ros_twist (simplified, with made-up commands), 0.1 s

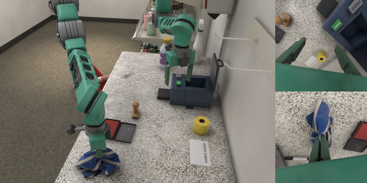R 532 -149 61, -1 0 -100, -100 -5 1, 3. L 265 220 168, -1 1 -100, -11 99 1, 94. Base. Camera 1077 -120 705, -81 16 -57, 19 98 0

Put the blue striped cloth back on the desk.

right_twist: {linear: {x: 0.007, y: -0.001, z: -0.140}, angular: {x: -0.04, y: 0.00, z: 0.01}}
right_gripper: {position: 0.036}
left_twist: {linear: {x: 0.118, y: -0.085, z: -0.175}, angular: {x: 0.04, y: -0.03, z: 0.14}}
left_gripper: {position: 0.090}
cmd_vel: {linear: {x: 0.000, y: 0.000}, angular: {z: 0.00}}
